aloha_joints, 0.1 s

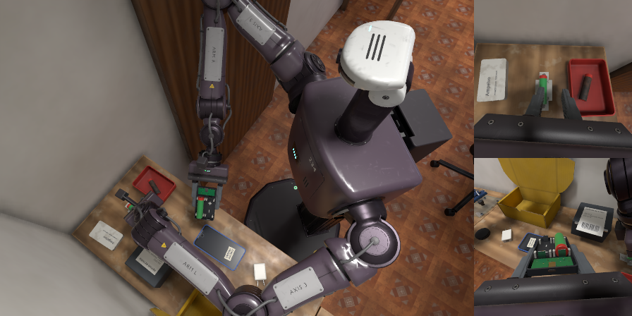R joints -50 136 30 135 4 -6 -85, 404 -1 156, 29 76 -59, 93 -36 0, 58. L joints 75 17 -80 74 -55 -14 -97, 620 -70 69, 34 -46 -82, -80 -60 0, 30. Torso joints 735. Base. Camera 370 245 1024, -9 -39 -92, -97 23 0
[1.307, 0.296, -1.397, 1.283, -0.958, -0.246, -1.691, 0.27, -0.866, 2.379, 0.521, 2.364, 0.066, -0.103, -1.481, 0.52, 0.735, 0.000, 0.000, 0.000]

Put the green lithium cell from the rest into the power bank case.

[1.300, 0.322, -1.392, 1.281, -0.950, -0.270, -1.661, 0.27, -0.865, 2.378, 0.520, 2.366, 0.066, -0.104, -1.483, 0.43, 0.735, 0.000, 0.000, 0.000]
